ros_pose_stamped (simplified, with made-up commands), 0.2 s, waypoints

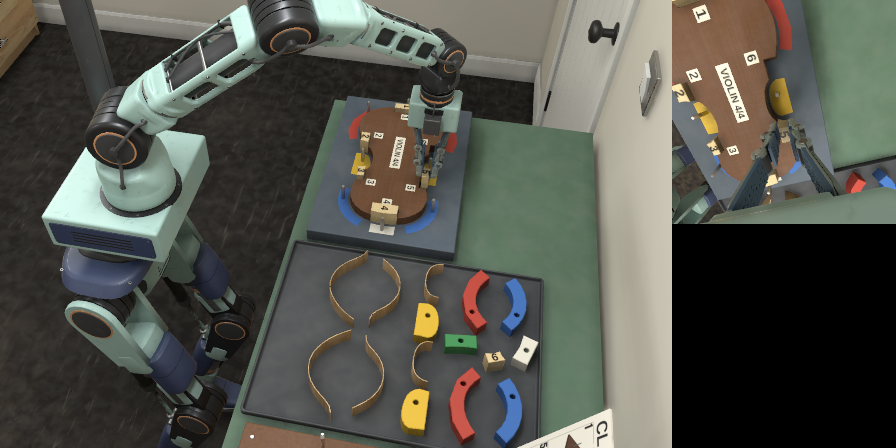R 540 251 95, 0 0 -100, 100 0 0, 16. Base. Camera 578 -859 1150, -14 65 -75, 98 20 0
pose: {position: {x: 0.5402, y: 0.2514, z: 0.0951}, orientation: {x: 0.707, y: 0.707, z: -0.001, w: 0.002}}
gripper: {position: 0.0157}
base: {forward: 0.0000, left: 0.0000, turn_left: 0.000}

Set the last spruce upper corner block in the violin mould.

pose: {position: {x: 0.5386, y: 0.2492, z: 0.0856}, orientation: {x: 0.704, y: 0.711, z: -0.001, w: 0.002}}
gripper: {position: 0.0077}
